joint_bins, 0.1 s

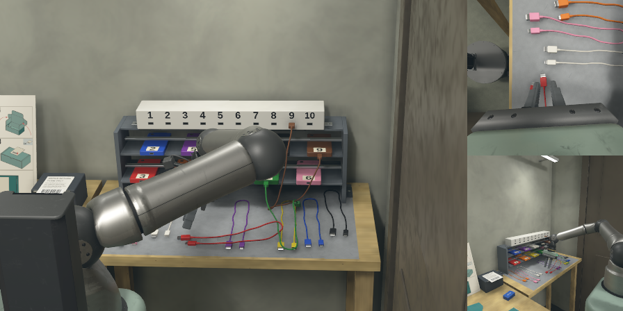R joints 65 76 71 98 -60 59 -76, 558 -116 53, 5 33 -94, 99 11 9, 22. Torso joints 588. Camera -1126 -412 978, 91 9 -40, 9 -100 -3

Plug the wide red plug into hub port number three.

128 129 127 128 128 127 127 50 128
